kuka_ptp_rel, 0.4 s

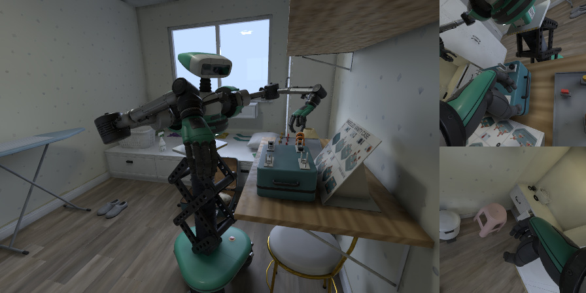R joints 132 98 -105 115 -114 87 -131, 423 -490 1116, 1 1 -100, 82 -57 0, 42, tips 15 18 125, 21 75 125, 4 76 125, -12 76 122, -28 78 109. L joints 112 57 -105 84 136 -96 -99, 445 255 1061, 0 -2 -100, 61 80 -1, 37, tips 15 -21 124, 24 -73 125, 7 -72 125, -10 -40 66, -21 -39 60. Torso joints 283. Base. Camera 753 -880 1336, -56 77 -30, 81 58 -4

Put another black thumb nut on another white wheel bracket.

R: GRIP(42.1)
L: PTP_REL {A1 2.14, A2 14.23, A3 -1.48, A4 6.88, A5 -2.83, A6 4.70, A7 8.21}
L: GRIP(36.4)
